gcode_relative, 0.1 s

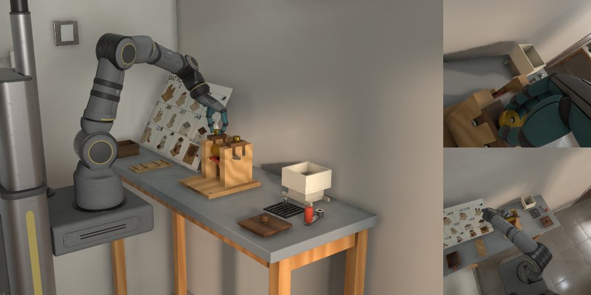R 470 29 163, 0 1 -100, 38 -93 -1, 17, tips 13 25 104, 21 54 106, 5 55 105. Base. Camera -491 -1412 610, 54 79 -28, 83 -56 -1

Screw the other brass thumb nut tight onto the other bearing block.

G91 G1 X0.0 Y0.0 Z0.0 A0.1 B0.0 C-11.9 S2.6
